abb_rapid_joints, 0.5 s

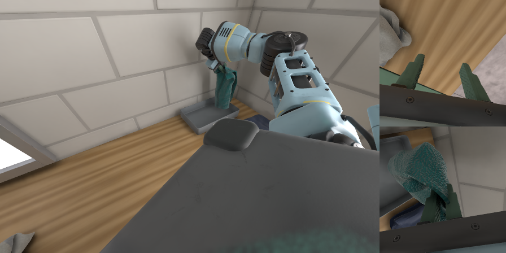R joints 141 66 -129 65 -118 97 -168, 446 -740 1110, -22 -67 -71, -22 -68 70, 10. L joints 104 75 -85 130 89 -91 -36, 356 332 988, -1 0 -100, -100 2 1, 59. Torso joints 462. Base. Head -50 45. Camera 130 -62 1382, 45 -54 -71, -77 -64 0
T_ROB_R: MoveAbsJ [141.1,65.6,-128.9,65.4,-118.1,96.9,-168.1], vmax, fine, tool0;
T_ROB_R: g_MoveTo 9.7;
T_ROB_L: MoveAbsJ [104.0,75.5,-85.0,130.5,89.1,-90.8,-36.0], vmax, fine, tool0;
T_ROB_L: g_MoveTo 59.1;
Set_torso [462.4];
Set_base [0.0,0.0,0.0];
Set_head [-50.0,44.9];

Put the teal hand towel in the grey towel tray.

T_ROB_R: MoveAbsJ [136.4,67.2,-128.7,63.6,-122.0,92.8,-167.2], vmax, fine, tool0;
T_ROB_R: g_MoveTo 5.5;
Set_head [-49.9,44.9];
